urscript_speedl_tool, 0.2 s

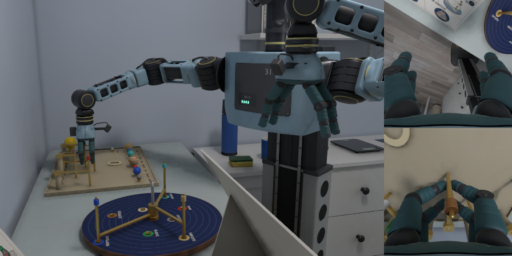R -381 389 1286, 0 100 1, 25 1 -97, 1, tips 18 -7 129, 19 10 130, -19 10 130, -19 -8 130. L 203 141 699, 0 100 0, -70 0 71, 112, tips 19 66 131, 19 -66 131, -19 -66 131, -19 66 131. Base. Camera 448, 0 21 98, 100 0 0

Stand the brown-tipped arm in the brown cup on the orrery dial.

speedl(in_tool([-0.001, -0.002, -0.139, 0.00, 0.00, 0.00]), a=5) # right
rq_move(255) # right
set_thumb([0.000, 0.000, 0.000]) # right
set_index([0.000, 0.000, 0.000]) # right
set_middle([0.000, 0.000, 0.000]) # right
set_ring([0.000, 0.000, 0.000]) # right
speedl(in_tool([0.000, 0.000, 0.000, 0.00, 0.00, 0.00]), a=5) # left
rq_move(0) # left
set_thumb([0.000, 0.000, 0.000]) # left
set_index([0.000, 0.000, 0.000]) # left
set_middle([0.000, 0.000, 0.000]) # left
set_ring([0.000, 0.000, 0.000]) # left
set_base([0.000, 0.000, 0.00])
